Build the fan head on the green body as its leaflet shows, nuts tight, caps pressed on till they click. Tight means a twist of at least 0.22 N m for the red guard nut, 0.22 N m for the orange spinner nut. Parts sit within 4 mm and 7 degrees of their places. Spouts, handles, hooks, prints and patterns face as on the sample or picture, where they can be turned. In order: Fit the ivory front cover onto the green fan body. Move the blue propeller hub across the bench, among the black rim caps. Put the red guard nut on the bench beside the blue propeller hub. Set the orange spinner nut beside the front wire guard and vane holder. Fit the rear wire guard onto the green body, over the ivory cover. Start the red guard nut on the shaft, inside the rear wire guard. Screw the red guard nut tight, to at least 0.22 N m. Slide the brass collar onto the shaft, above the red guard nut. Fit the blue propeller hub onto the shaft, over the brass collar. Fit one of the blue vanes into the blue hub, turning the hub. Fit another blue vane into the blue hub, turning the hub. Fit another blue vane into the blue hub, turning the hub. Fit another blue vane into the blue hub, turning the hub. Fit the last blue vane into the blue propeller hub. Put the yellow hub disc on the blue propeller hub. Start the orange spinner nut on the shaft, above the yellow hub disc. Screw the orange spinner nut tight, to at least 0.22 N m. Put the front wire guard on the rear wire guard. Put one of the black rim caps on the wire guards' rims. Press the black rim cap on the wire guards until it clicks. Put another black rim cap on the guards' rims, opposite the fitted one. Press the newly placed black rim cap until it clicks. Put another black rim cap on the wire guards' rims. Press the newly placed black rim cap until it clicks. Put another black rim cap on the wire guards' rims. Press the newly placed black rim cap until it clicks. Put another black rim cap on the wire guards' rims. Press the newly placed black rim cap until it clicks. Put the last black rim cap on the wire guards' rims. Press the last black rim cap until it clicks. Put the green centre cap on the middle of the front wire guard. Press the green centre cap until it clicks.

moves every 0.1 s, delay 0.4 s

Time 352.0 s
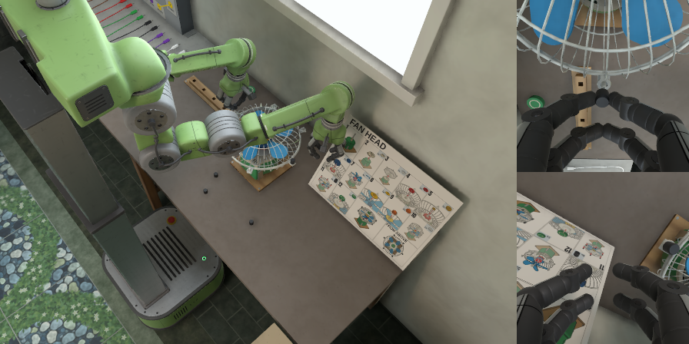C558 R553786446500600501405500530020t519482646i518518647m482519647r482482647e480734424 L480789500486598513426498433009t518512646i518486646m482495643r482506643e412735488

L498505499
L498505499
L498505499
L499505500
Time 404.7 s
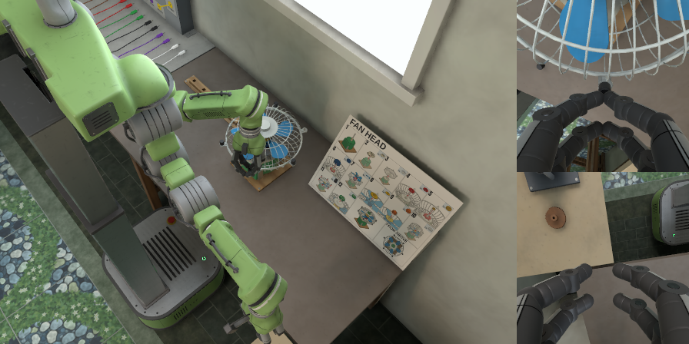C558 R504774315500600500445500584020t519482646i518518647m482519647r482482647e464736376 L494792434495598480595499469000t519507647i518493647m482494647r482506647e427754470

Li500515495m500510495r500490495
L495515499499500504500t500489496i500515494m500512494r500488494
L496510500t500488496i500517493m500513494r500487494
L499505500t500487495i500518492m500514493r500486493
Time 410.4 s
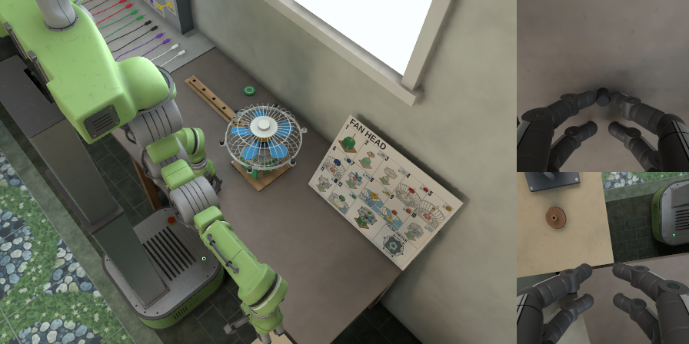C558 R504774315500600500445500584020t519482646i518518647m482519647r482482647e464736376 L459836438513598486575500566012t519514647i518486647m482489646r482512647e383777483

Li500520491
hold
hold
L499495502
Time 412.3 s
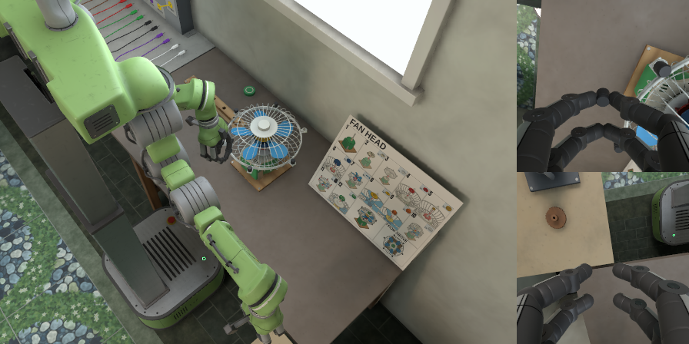C558 R504774315500600500445500584020t519482646i518518647m482519647r482482647e464736376 L477785446514599491548501588009t519512646i518487646m482495643r482506643e404753477

Re501499499 L554486529500481498500e546481503
L556491530500482498500
L556498530501484498500
L557503530501485497500
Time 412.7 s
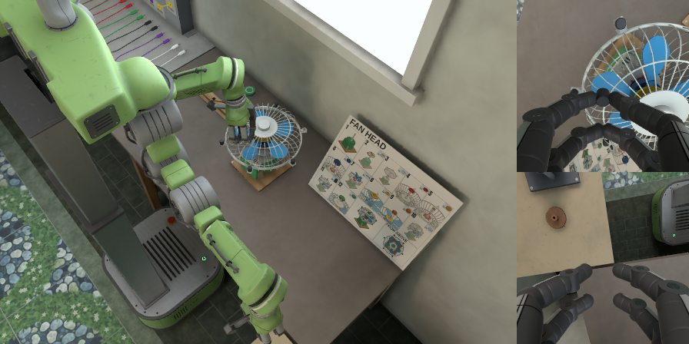C558 R505774315500600500445500584020t519482646i518518647m482519647r482482647e464736376 L498772456515599496520501598009t519512646i518487646m482495643r482506643e422741476

L556513530501487497500
L554521528501489497500
L544532522500493497500
L532540516500496497500
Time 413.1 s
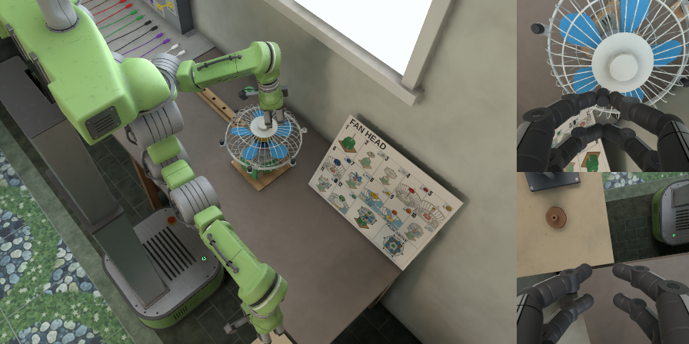C558 R505774315500600499445501584020t519482646i518518647m482519647r482482647e464736376 L521769468516599501495500600009t519512646i518487646m482495643r482506643e441732478

L516537509
L505527503
L499516499
hold
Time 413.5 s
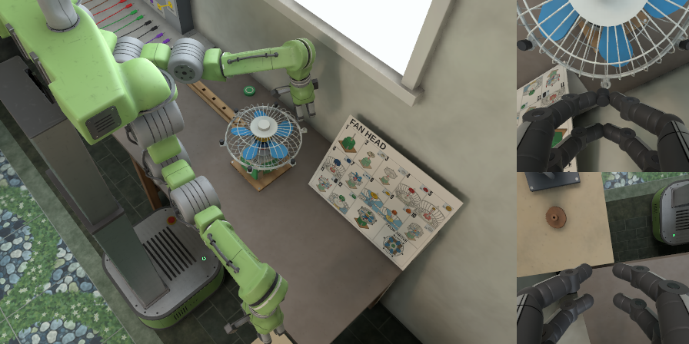C558 R505774315500600499445501584020t519482646i518518647m482519647r482482647e464736376 L542779478516599503481500598009t519512646i518487646m482495643r482506643e455722482

hold
L498500500
hold
hold
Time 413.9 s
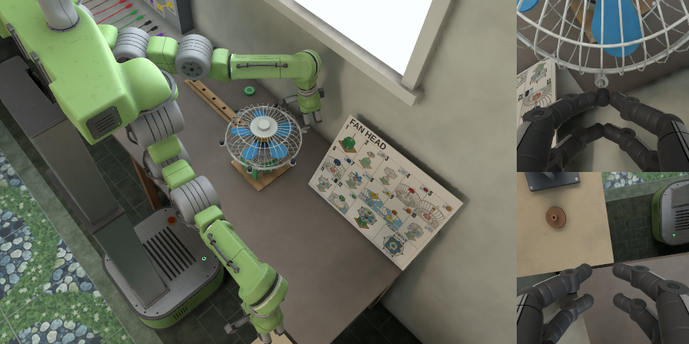C558 R505774315500600500445500584020t519482646i518518647m482519647r482482647e464736376 L545789480518598504480500598009t519512646i518487646m482495643r482506643e456723482

hold
L496499500
hold
L497499500
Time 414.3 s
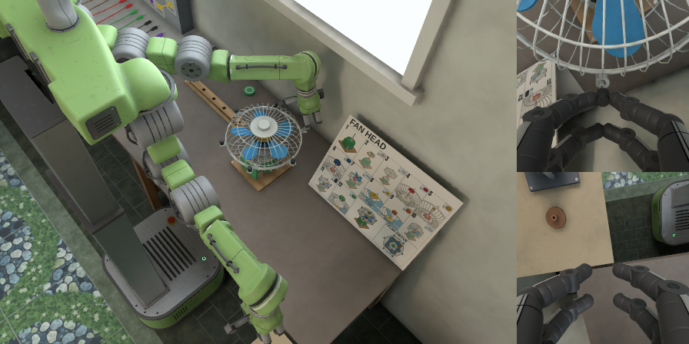C558 R505774315500600500445500584020t519482646i518518647m482519647r482482647e464736376 L545789480518598504480500598009t519512646i518487646m482495643r482506643e456724482

hold
hold
L498500500
L497502500
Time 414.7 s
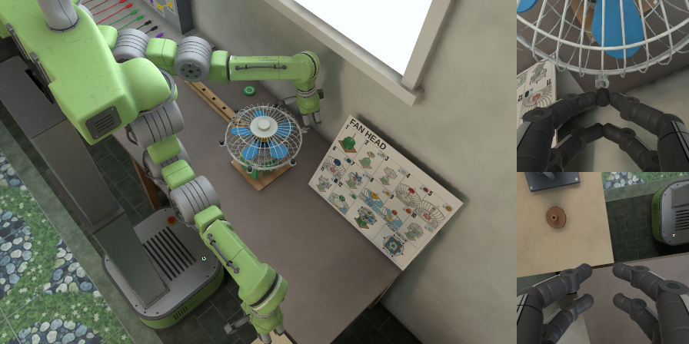C558 R505774315500600500445500584020t519482646i518518647m482519647r482482647e464736376 L545789479518598504481500598009t519512646i518487646m482495643r482506643e456725482

L497503500500500499500
L497503499501500498500
L496504499
L497504499
L498504500
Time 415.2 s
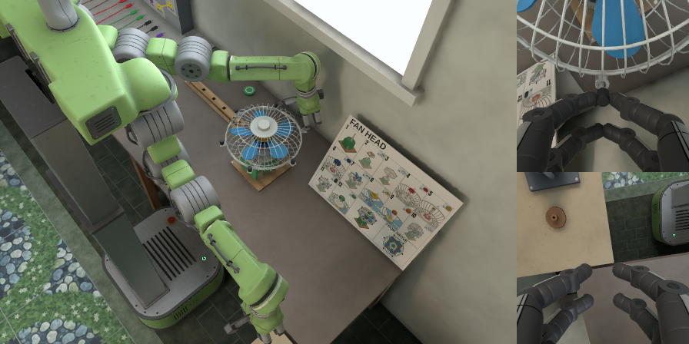C558 R505774315500600500445500584020t519482646i518518647m482519647r482482647e464736376 L545790479518598504481500598009t519512646i518487646m482495643r482506643e456725482

L498504500
L497505500
L497505500
hold
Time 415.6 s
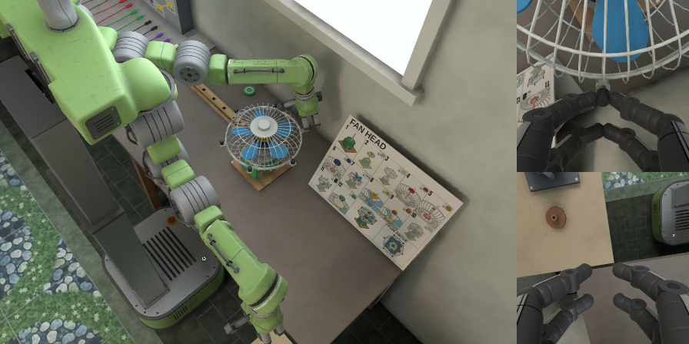C558 R505774315500600500445500584020t519482646i518518647m482519647r482482647e464736376 L544792479520598504481499598009t519512646i518487646m482495643r482506643e455727482

L498500501
hold
hold
hold
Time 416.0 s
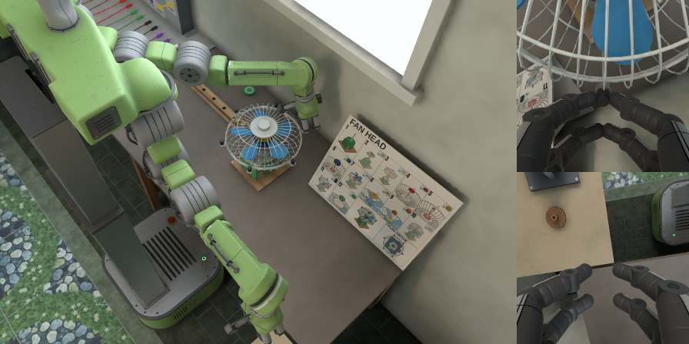C558 R505774315500600500445500584020t519482646i518518647m482519647r482482647e464736376 L544794479520598504481499598009t519512646i518487646m482495643r482506643e455728482

Lt500493497i500510496m500506497r500494497
Lt500499500i500501500m500501500r500499500
Lt500501500i500499500m500499500r500501500
Lt500502500i500499500m500498500r500501500
Lt500502500i500499500m500498500r500502500
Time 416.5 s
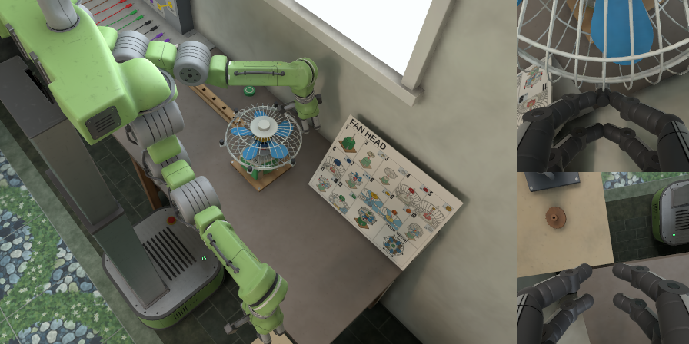C558 R505774315500600500445500584020t519482646i518518647m482519647r482482647e464736376 L545794479520598504481499598009t519512646i518487646m482495643r482506643e455728482

Lt500503500i500498500m500498500r500503500
Li500497500m500497500
Lm500495501r500503501
Lt500501500m500493502r500505502
Lt500501500m500493502r500506502
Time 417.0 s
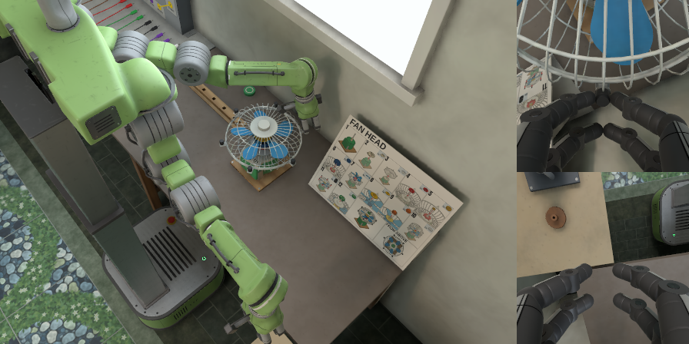C558 R505774315500600500445500584020t519482646i518518647m482519647r482482647e464736376 L545794479520598504481499598015t519515647i518484647m482493644r482509644e455728482

L497496500m500495502r500505502
L497492500t500501500m500496501
L498489500r500502501
L498488500
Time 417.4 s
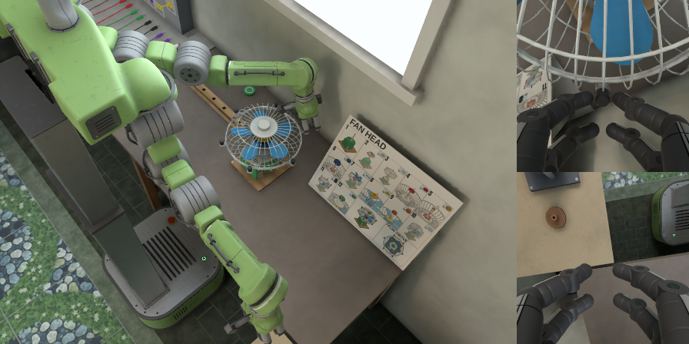C558 R505774315500600500445500584020t519482646i518518647m482519647r482482647e464736376 L545794479520598504481499598020t519517647i518482647m482487645r482513645e455728482

L498491500
Lr500501500
hold
hold
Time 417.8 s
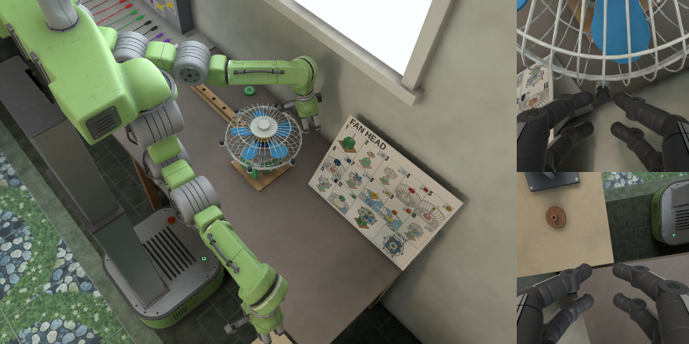C558 R505774315500600500445500584020t519482646i518518647m482519647r482482647e464736376 L545791479520598504481500598021t519518647i518482647m482482646r482517647e455727482

Lt500495500i500506500m500504500r500495500
hold
Lt500495500i500506500m500504500r500495500
Lt500495500i500506500m500504500r500494500
Lt500495500i500506500m500504500r500495500
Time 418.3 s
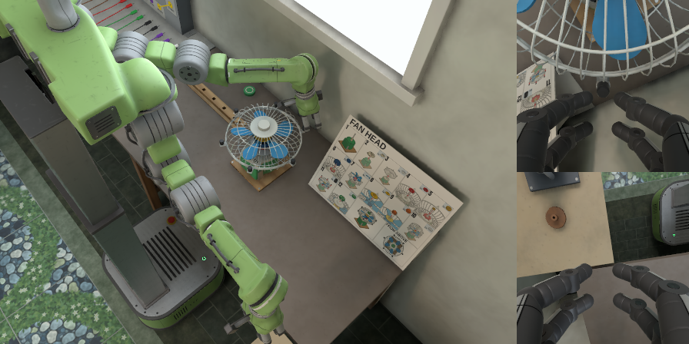C558 R505774315500600500445500584020t519482646i518518647m482519647r482482647e464736376 L545790479520598504481499598021t519518647i518482647m482482646r482518647e455727482

Lt500495500i500506500m500504501r500494500
Lt500495500i500506500m500504501r500494500
Lt500495500m500505500
Li500503499m500506499
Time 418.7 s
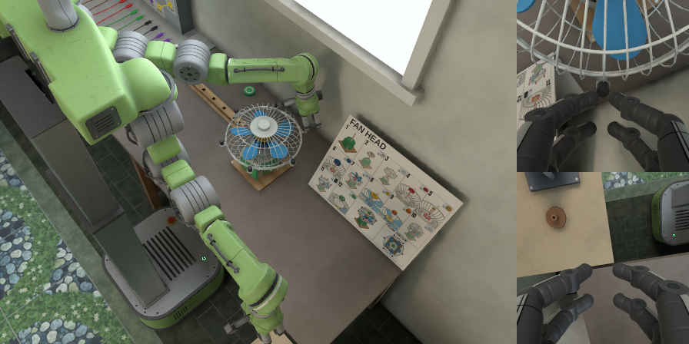C558 R505774315500600500445500584020t519482646i518518647m482519647r482482647e464736376 L545790479520598504481499598006t519511647i518489647m482487646r482511647e455727482

L497501500t500496498i500507497m500506498r500494498
L497505499t500496498m500506498
L497509499t500496498
L497513499t500495498i500507497m500506497r500494497
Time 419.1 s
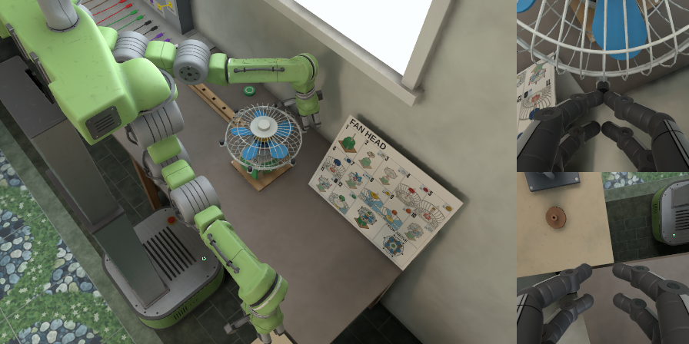C558 R505774315500600500445500584020t519482646i518518647m482519647r482482647e464736376 L545790479520598504481499598000t519506647i518493648m482491647r482506647e455727482

L497516499i500508497
L497519500t500492497i500511496m500510496r500490496
L497521500r500490496
L496522501
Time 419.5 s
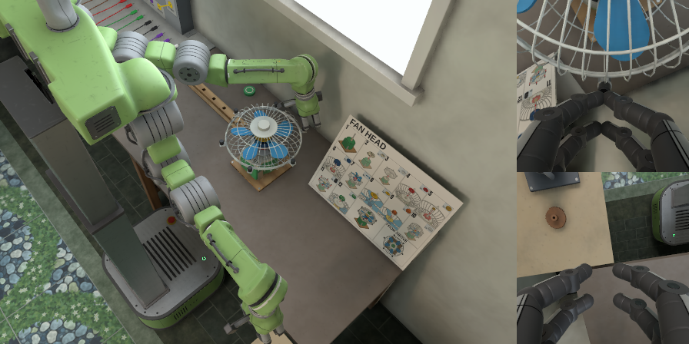C558 R504774315500600500445500584020t519482646i518518647m482519647r482482647e464736376 L545791479520598504481500598000t519507647i518495647m482493647r482505647e455727482

hold
L496522501t500490496i500510497m500511495r500489495
L496517501t500489496i500512496m500512494r500488494
L496511501t500488495i500513495m500513493r500486493
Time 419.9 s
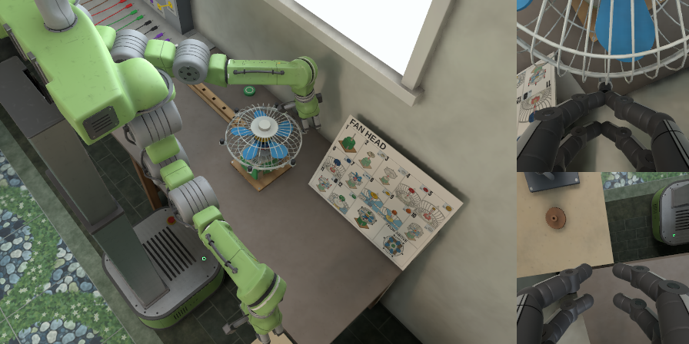C558 R504774315500600500445500584020t519482646i518518647m482519647r482482647e464736376 L545792478521598504481500598000t519508647i518497645m482493647r482505647e456725481

L496505503
L496500503i500514495m500514494
L496496503t500488495i500513495
L496495502r500486493
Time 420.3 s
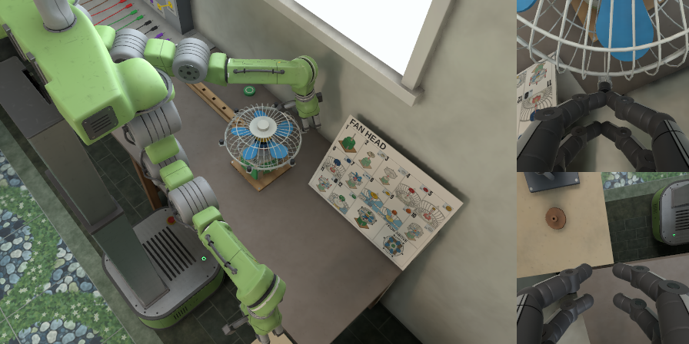C558 R504774314500600500445500584020t519482646i518518647m482519647r482482647e464736376 L545791478520598505480499598000t519508647i518497645m482493647r482504647e455726481

Li500514493m500514493
Lt500489495i500513494m500513494r500487494
hold
hold
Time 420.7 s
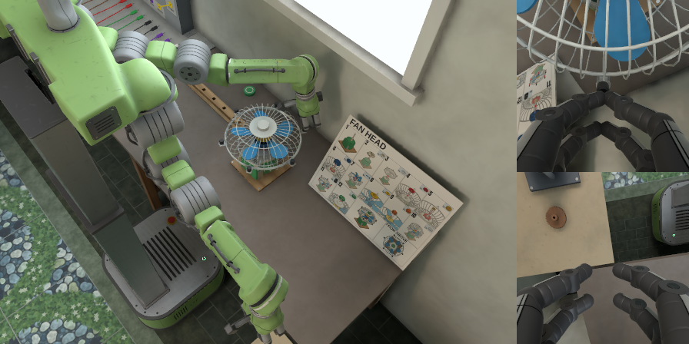C558 R505774315500600500445500584020t519482646i518518647m482519647r482482647e464736376 L544791479519598504481499598000t519507647i518496647m482493647r482504647e454727482

hold
Lt500495498i500505498m500505498r500495498
Li500504498m500504498
L498499500t500496498r500496498
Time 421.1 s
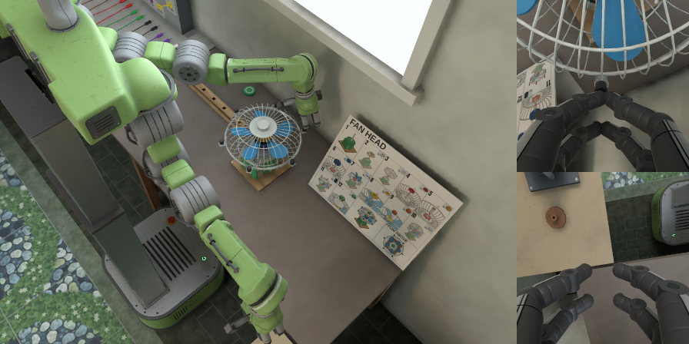C558 R505774315500600500445500584020t519482646i518518647m482519647r482482647e464736376 L544790479520598504481499598000t519507647i518496647m482493647r482504647e454727482

hold
Lt500496497r500495497
Lt500496498i500504498m500504498r500496498
Lt500508502i500492502m500493502r500508502
Lt500526507i500470506m500471506r500530506
Lt500549505i500451506m500446504r500551505
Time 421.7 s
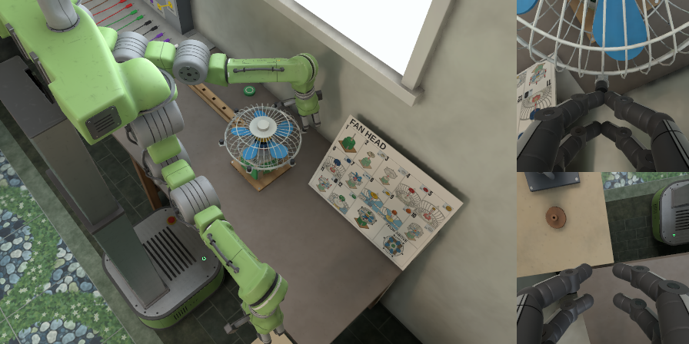C558 R505774315500600500445500584020t519482646i518518647m482519647r482482647e464736376 L544790479520598504481499598000t519508647i518495647m482492647r482505647e454727482

Lt500554497i500449500m500443497r500553499
Lt500537493i500461495r500539495
Lt500519494i500475493m500481494r500524494
Lt500508497
Lr500505498
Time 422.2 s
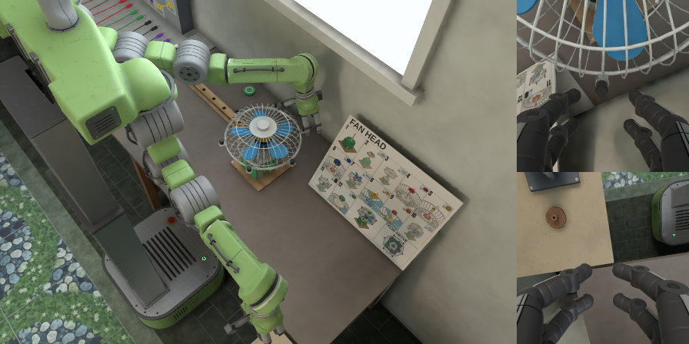C558 R505774315500600500445500584020t519482646i518518647m482519647r482482647e464736376 L544790479520598504481499598089t519555653i518450653m482444652r482551653e454727482

Lt500501500i500498499m500499500r500501499
L497497500t500492500i500503500m500504500r500496499
L497487501t500486500i500509500m500510500r500491499
L493475503i500512500m500511500r500489500
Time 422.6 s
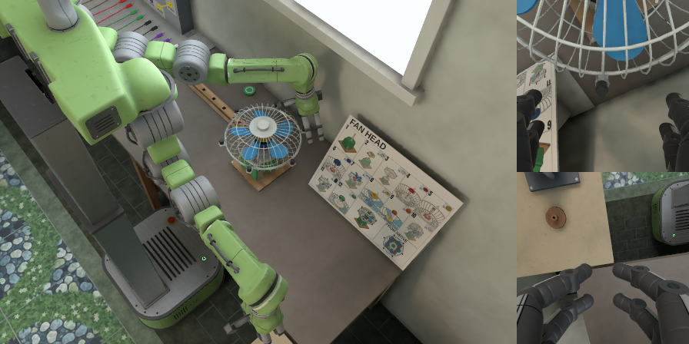C558 R505774315500600500445500584020t519482646i518518647m482519647r482482647e464736376 L544790479520598504481499598126t519575647i518426647m482426647r482574647e454727482

L482464510499499500500t500492500i500511500m500511500r500489500e488507505
L467462518499498501500t500494500i500511500m500511500r500489500e482517509
L454469528499498502500i500511500m500511500r500489500
L446481536499497503500t500496500i500511500m500511500r500489500
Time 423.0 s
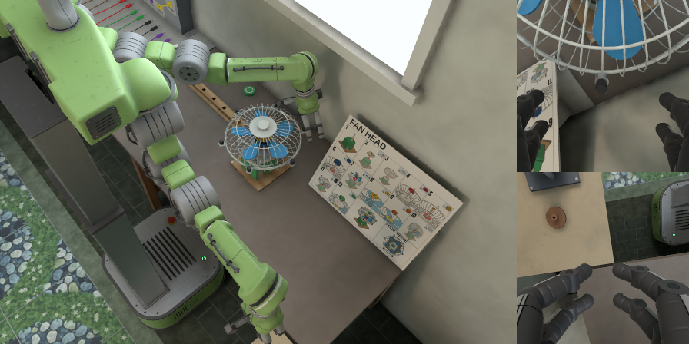C558 R505774315500600500445500584020t519482646i518518647m482519647r482482647e464736376 L544785479520598504481500598112t519562647i518435647m482435647r482565647e454727482

L444494542499496504500t500494500i500511500m500511500r500489499
L447503546499496504500t500493500i500511495m500511495r500489495
L451514548499496504500t500492500i500511490m500511490r500488489
L455521550499496504500t500491498i500512485m500512485r500487485
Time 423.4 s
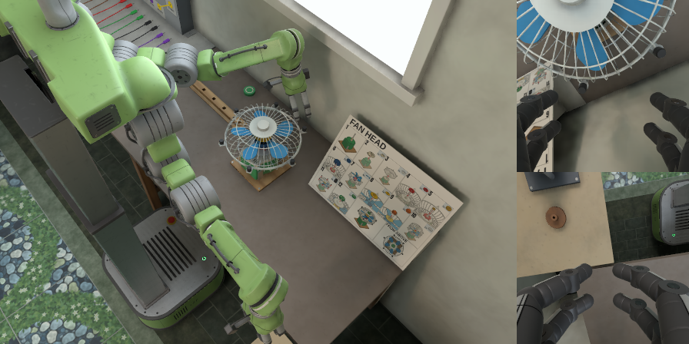C558 R505774315500600500445500584020t519482646i518518647m482519647r482482647e464736376 L528773489519598504478501597091t519556647i518449647m482448647r482551647e442736487

L461527552499497505500t500491495i500504493m500505493r500496494
L466532553499497504500t500491491i500503494m500504494r500497495
L471536553499496504500t500491488i500502497m500502497
L476539553500496503500t500491492i500502499m500501499r500499499
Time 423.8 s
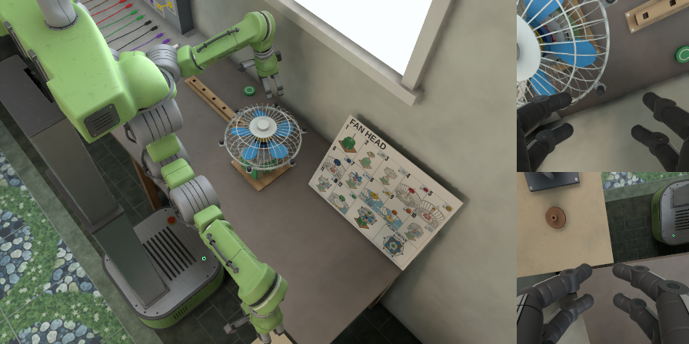C558 R505774315500600500445500584020t519482646i518518647m482519647r482482647e464736376 L508777509515599503472501596065t519546646i518465637m482465637r482534636e428744496

L481541552500497503500t500496501i500505498m500505498r500495498
L485545550500497503500t500502500i500501499m500501499r500499499
L489548548t500499496m500500499r500500499
L493550544500498501500t500499497i500502499m500501499r500499499
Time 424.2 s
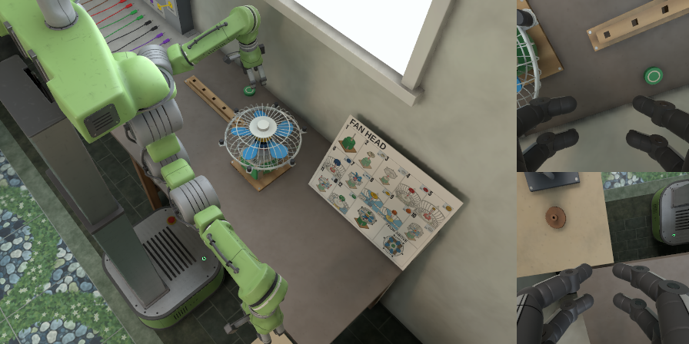C558 R505774315500600500445500584020t519482646i518518647m482519647r482482647e464736376 L496791531510600502467501595049t519533634i518468632m482468632r482532632e421752504

L496552536501498501500t500499498i500499500m500499500r500501500
L498549526501499501500t500499498
L499539514
L500526505
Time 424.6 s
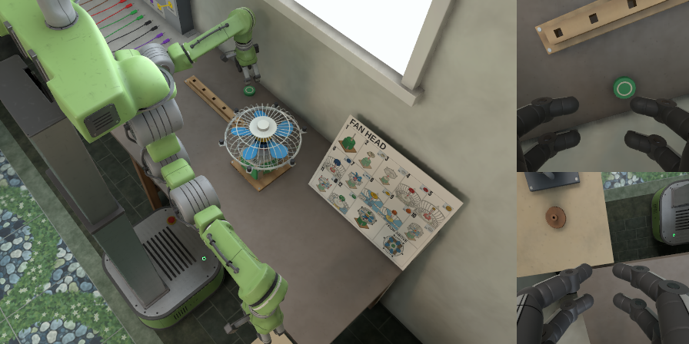C558 R505774315500600500445500584020t519482646i518518647m482519647r482482647e464736376 L492811550506600501464501593046t519532632i518470630m482470630r482530630e421757513

L500513500
hold
hold
hold
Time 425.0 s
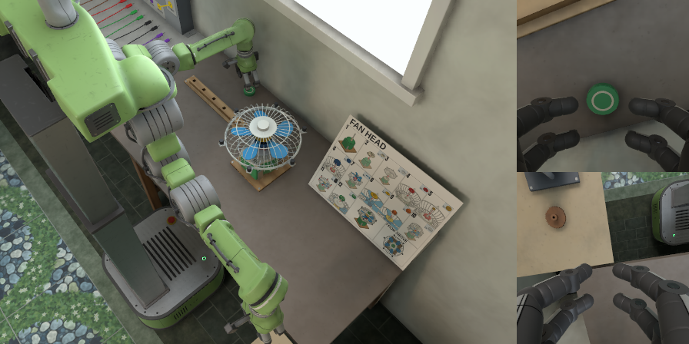C558 R505774315500600500445500584020t519482646i518518647m482519647r482482647e464736376 L492828558504600501464501593046t519531631i518469630m482470630r482531631e423759517

hold
hold
L500499500
hold
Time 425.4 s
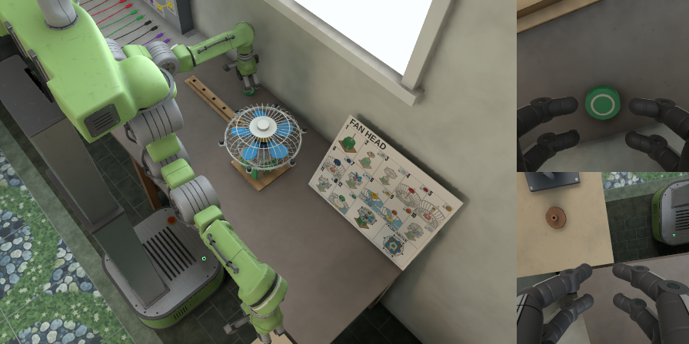C558 R505774315500600500445500584020t519482646i518518647m482519647r482482647e464736376 L492829557505600502464500593046t519531631i518469631m482469630r482531631e423759516

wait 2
L499509500e501504500
L500518500
L500523500
L501521501
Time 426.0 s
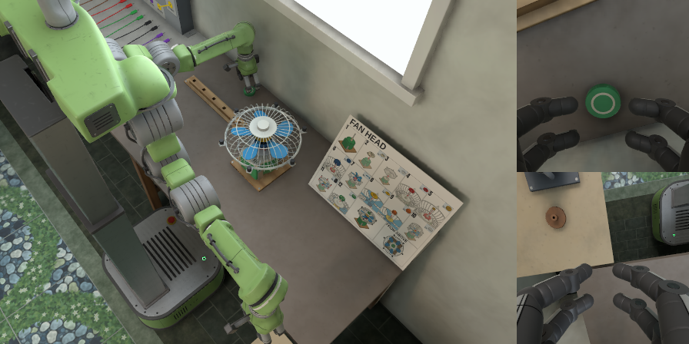C558 R505774315500600500445500584020t519482646i518518647m482519647r482482647e464736376 L492829557505600502464500593046t519531631i518469631m482469630r482531631e423759516

L500519500
L499513500
L499506500
hold
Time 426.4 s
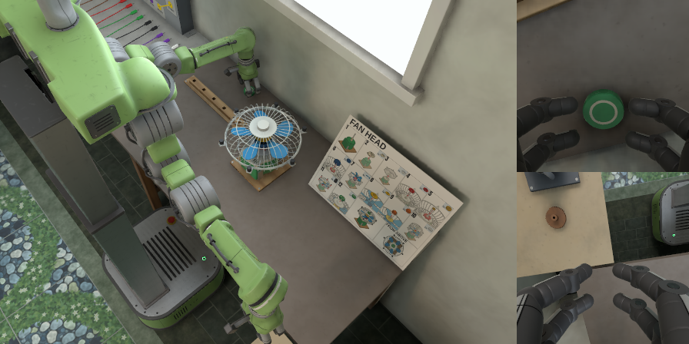C558 R505774315500600500445500584020t519482646i518518647m482519647r482482647e464736376 L493837558504600501464500593046t519531631i518469631m482469630r482531631e425760517

hold
L498500500
hold
hold
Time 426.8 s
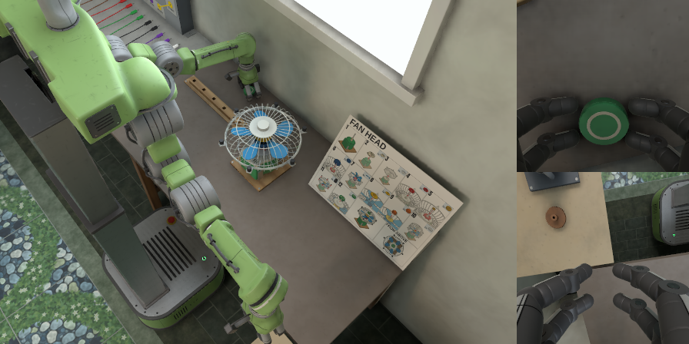C558 R505774315500600500445500584020t519482646i518518647m482519647r482482647e464736376 L493841558505600502464500593046t519531631i518469631m482469630r482531631e426760518

Lt500494500i500505500m500505500r500495500
hold
Lt500495500i500505500m500505500r500495500
Lt500497500i500505500m500505500r500495500
Li500505500m500505500r500495500
Lt500503500i500501500m500501500r500499500
Lt500501499i500503498m500503498r500497498
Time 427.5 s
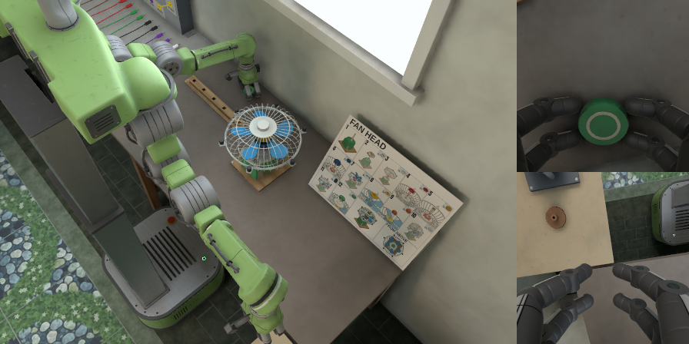C558 R505774315500600500445500584020t519482646i518518647m482519647r482482647e464736376 L493841558505600502464500593036t519526631i518473630m482473630r482527631e426760518

Lt500498498i500506497m500507497r500493497
hold
hold
L498494500
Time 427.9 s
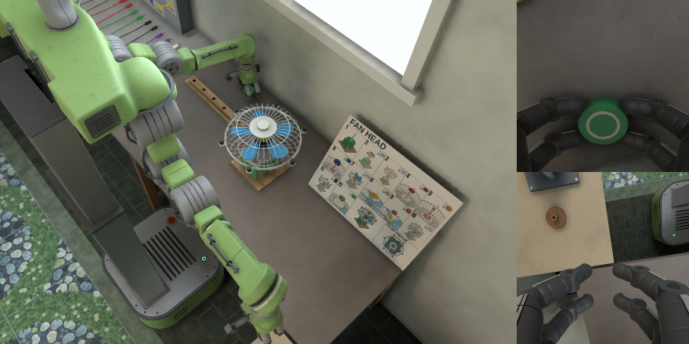C558 R505774315500600500445500584020t519482646i518518647m482519647r482482647e464736376 L493841558505600502464500593034t519526630i518476630m482475631r482525631e426760518

L498488499
L498477497
L498466493500499500500
L499453484
L499445473500498500500
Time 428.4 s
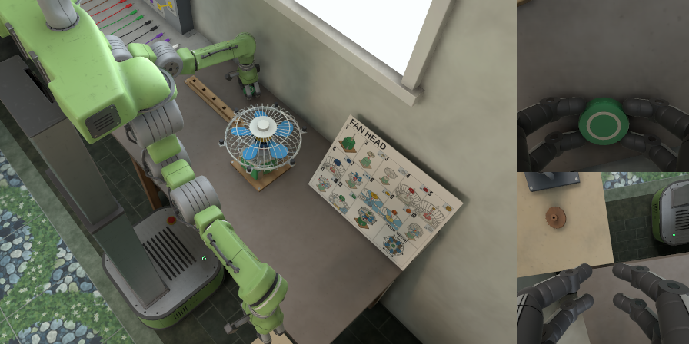C558 R505774315500600500445500584020t519482646i518518647m482519647r482482647e464736376 L493840558505600502464500593033t519525630i518477630m482476630r482525631e425760517

L501442464500497500500
L503444458499496501500
L505447453499495501500
L507450451499494501500e506483481
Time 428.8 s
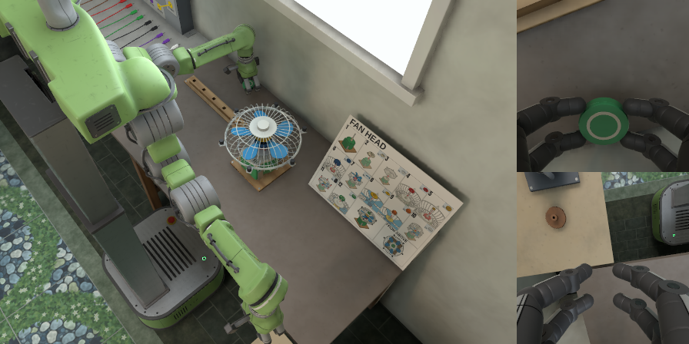C558 R505774315500600500445500584020t519482646i518518647m482519647r482482647e464736376 L493824553505600502463500593033t519525630i518477630m482476630r482525631e421760513

L509453447499493501500
L510456445499492501500
L510462442499492501500
L511465439499492500500
